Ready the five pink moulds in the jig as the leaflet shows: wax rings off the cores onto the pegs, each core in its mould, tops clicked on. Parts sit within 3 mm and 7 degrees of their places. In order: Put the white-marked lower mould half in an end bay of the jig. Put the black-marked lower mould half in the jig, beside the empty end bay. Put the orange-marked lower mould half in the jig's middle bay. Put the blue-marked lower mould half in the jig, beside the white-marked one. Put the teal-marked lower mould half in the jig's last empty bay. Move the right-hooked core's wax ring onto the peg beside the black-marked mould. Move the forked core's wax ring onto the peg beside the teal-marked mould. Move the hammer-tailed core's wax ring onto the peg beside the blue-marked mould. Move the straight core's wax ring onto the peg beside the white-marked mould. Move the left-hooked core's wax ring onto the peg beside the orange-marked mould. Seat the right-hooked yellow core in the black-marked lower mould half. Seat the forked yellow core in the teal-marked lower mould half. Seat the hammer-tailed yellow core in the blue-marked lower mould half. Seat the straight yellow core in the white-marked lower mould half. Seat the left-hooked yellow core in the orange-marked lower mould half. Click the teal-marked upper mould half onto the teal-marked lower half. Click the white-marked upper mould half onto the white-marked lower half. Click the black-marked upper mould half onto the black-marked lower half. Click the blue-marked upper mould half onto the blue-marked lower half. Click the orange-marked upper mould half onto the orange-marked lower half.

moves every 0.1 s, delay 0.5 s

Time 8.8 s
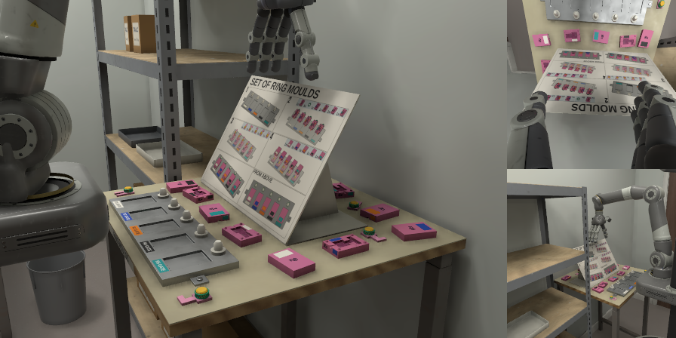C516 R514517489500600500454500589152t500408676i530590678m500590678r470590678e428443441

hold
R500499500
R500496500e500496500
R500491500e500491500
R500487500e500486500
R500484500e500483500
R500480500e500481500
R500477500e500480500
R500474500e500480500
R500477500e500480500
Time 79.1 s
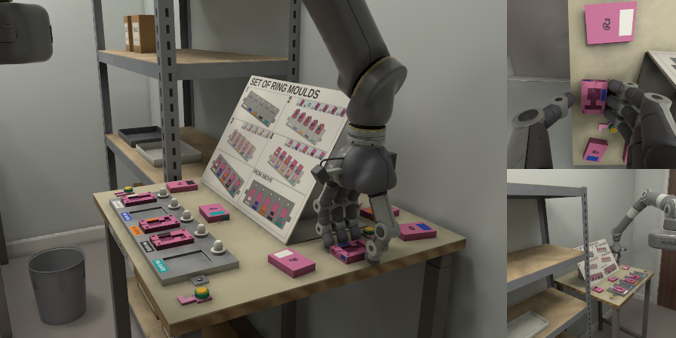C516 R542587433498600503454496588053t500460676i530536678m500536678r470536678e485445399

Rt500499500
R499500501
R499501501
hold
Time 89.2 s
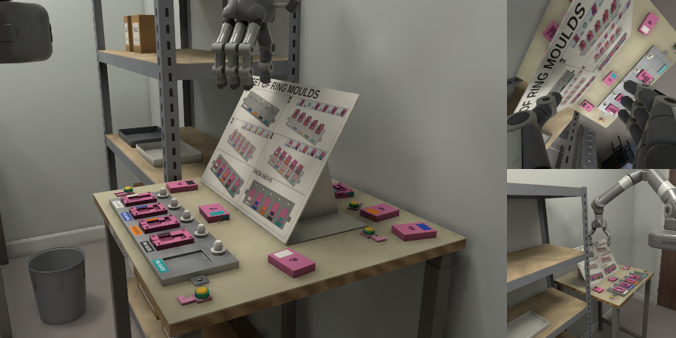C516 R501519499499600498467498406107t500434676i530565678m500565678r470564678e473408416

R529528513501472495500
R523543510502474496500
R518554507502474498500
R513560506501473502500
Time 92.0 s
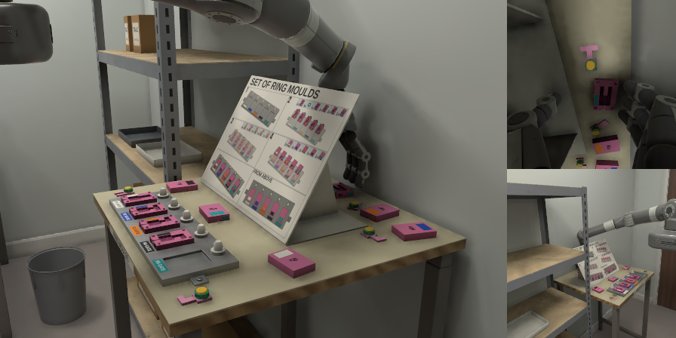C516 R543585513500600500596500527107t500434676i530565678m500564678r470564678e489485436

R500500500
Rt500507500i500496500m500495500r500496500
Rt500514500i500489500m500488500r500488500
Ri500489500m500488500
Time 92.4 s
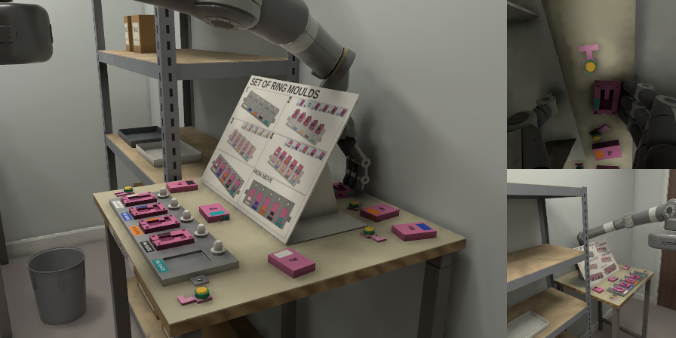C516 R543587513501600500596500527107t500434676i530565678m500564678r470564678e489486436

Rt500508500i500489500m500488500r500488500
Ri500488500m500488500r500488500
Rt500503500i500488500m500488500r500488500
Rt500505500i500488500m500489500r500489500
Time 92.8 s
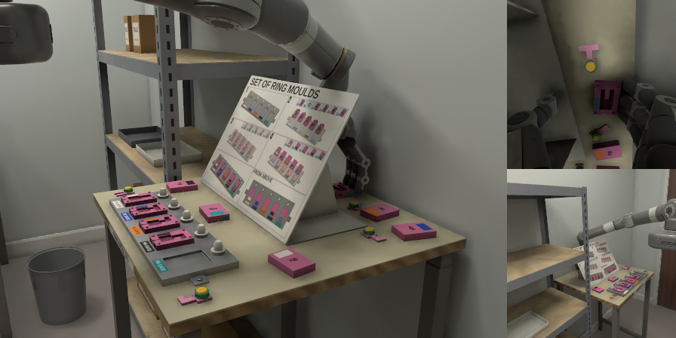C516 R543587513501600500596499527097t500439676i530561678m500560678r470560678e489486436

Rt500511500i500495500m500495500r500495500
Rt500511500i500495500m500496500r500496500
Rt500502500i500498500
Rt500505498i500494499m500494499r500494499
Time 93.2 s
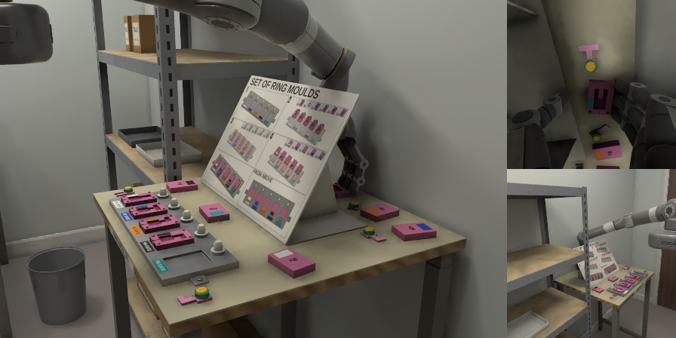C516 R543587513501600500596499527075t500447676i530546678m500545678r470545678e489486436

Rt500502500i500499500m500499500r500499500
Rt500508499i500497500m500498500r500497500
Rt500502500i500501500m500501500r500501500
Rt500501500m500501500r500501500
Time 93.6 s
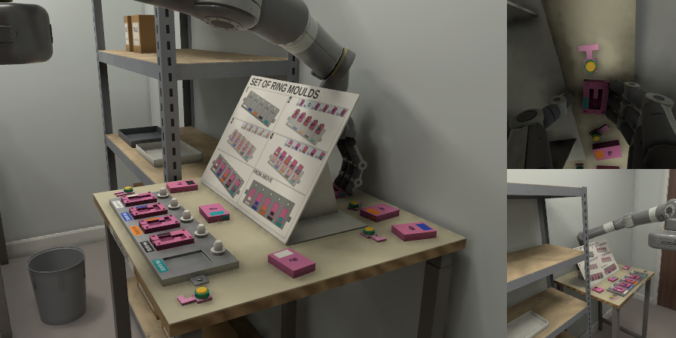C516 R543587513501600500596499527060t500456676i530539678m500539678r470539678e489486436

R500501500501500499500
R501501500
R501501500500500498500
R501502501
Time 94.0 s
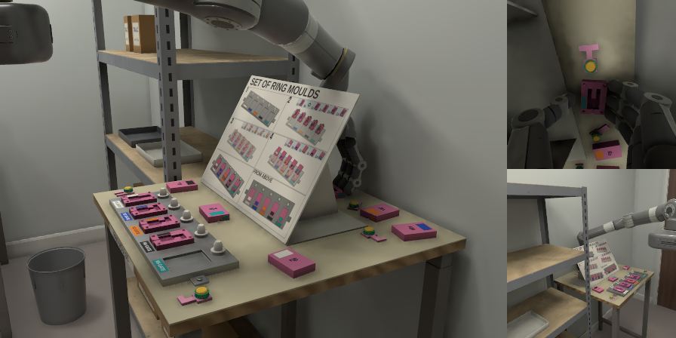C516 R543587513501600500596499527053t500460676i530537678m500537678r470537678e489486436

hold
hold
hold
Rt500505500i500495500m500496500r500495500
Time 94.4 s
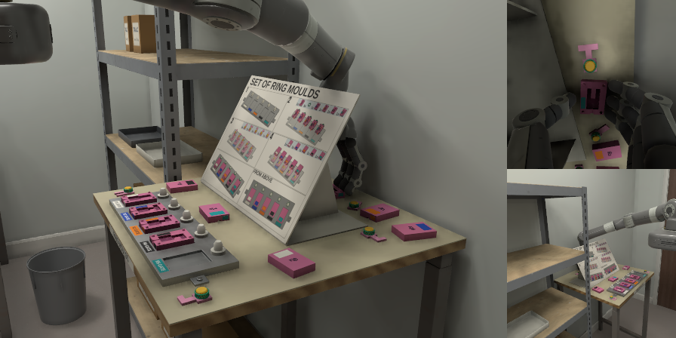C516 R543588513502600501596497527054t500460676i530538678m500538678r470538678e489486435

hold
Ri500495500m500496500r500495500
Rt500505500i500495500m500496500r500495500
Rt500505500i500495500m500496500r500495500
Rt500499500i500499500m500496500r500499500
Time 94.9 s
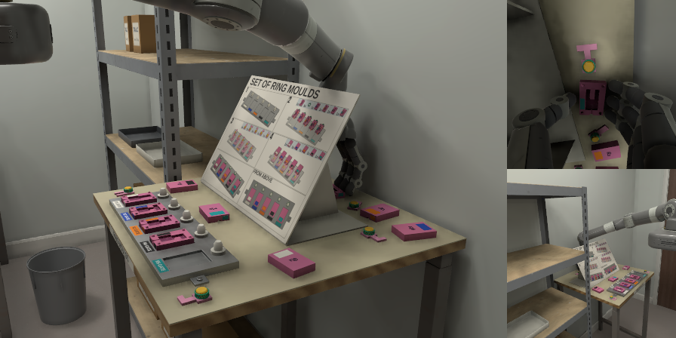C516 R543588513503600500596497527053t500461676i530537678m500537678r470537678e489486435

Rt500499500m500500501r500501500
Rt500506499i500497499m500499500r500497499
Rt500513497i500494499m500496499r500494499
Rt500517496i500492498m500493498r500491498
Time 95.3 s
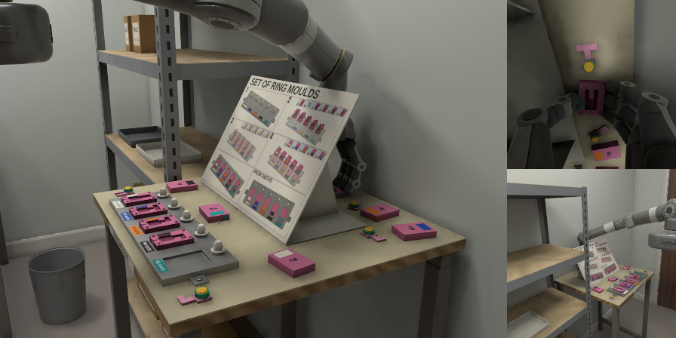C516 R543588513503600501596497527043t500465676i530532678m500532678r470531678e489486435

R500495499t500515496m500493498e499501495
R500486498501501500500i500491498m500492498r500491498
R500478492501507500500
R500474480500516500500
R505474468500525500500t500514496
R515476458501531500500
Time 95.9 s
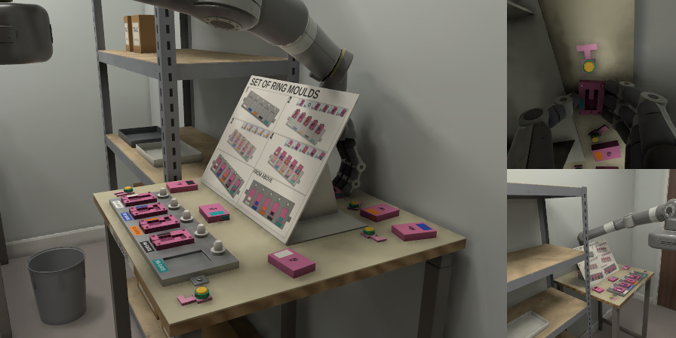C516 R543588513503600500596497527040t500467676i530531678m500531678r470531678e489486434

R524479453502530501500e499485467
R530483451502524501500e498492471
R531490449501518501500e496494474
R529496446501513501500e495499474
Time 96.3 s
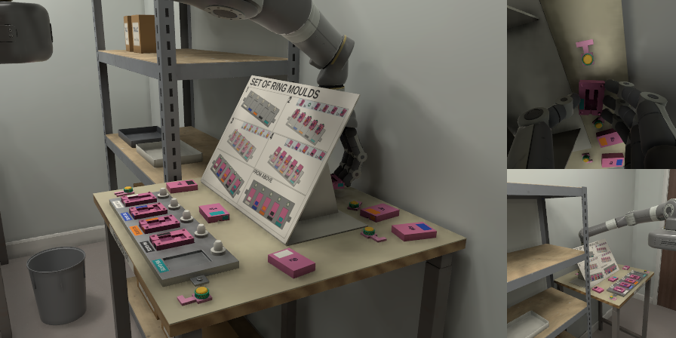C516 R543578507504600501599496510040t500468676i530531678m500531678r470530678e491478424

R523502444500508501500e495503476
R517507442499505501500e493506474
R507508442499504501500
R495508441499504502500
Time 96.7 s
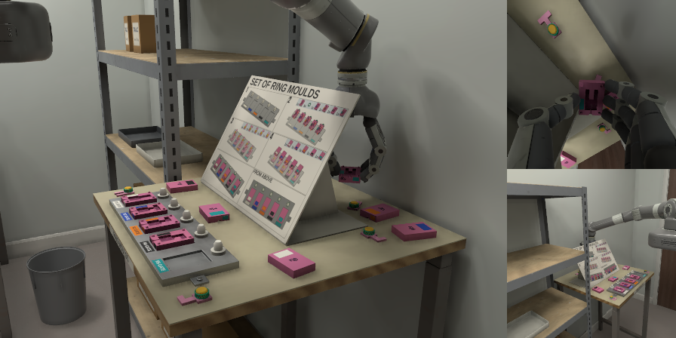C516 R554570486504600502595497469040t500468676i530531678m500531678r470530678e490473411

R481505444498506501500
R467501449498509500500e476490447
R456498457499511499500
R447498465499512500500
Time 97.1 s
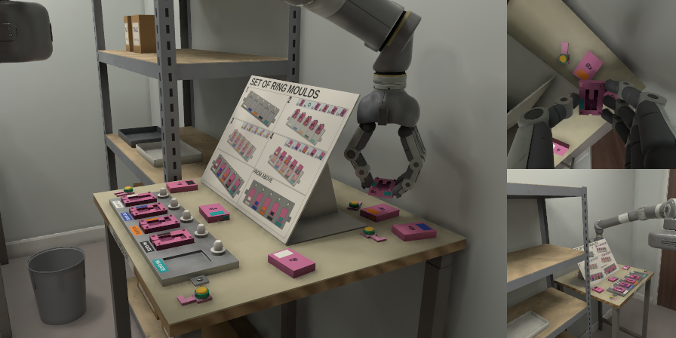C516 R563571461503600502591498458040t500468676i530531678m500531678r470530678e486475398

R442499474499512501500e471480459
R439499483499512501500
R438499489499512501500e474482472
R437499493500512501500e475484476
